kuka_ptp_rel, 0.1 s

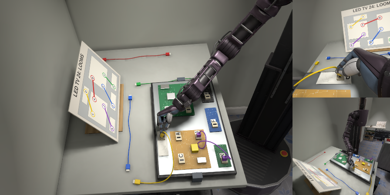R joints 5 24 1 71 -13 -23 106, 534 -377 99, 73 26 -64, 35 -94 1, 0, tips 13 32 105, 14 43 105, 5 38 53, -9 36 47, -18 35 43. Torso joints 871. Base. Camera 1019 -71 1040, -50 -38 -78, -55 83 -6

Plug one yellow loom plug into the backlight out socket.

PTP_REL {A1 0.02, A2 0.09, A3 -0.06, A4 0.14, A5 0.14, A6 -0.17, A7 -0.03}
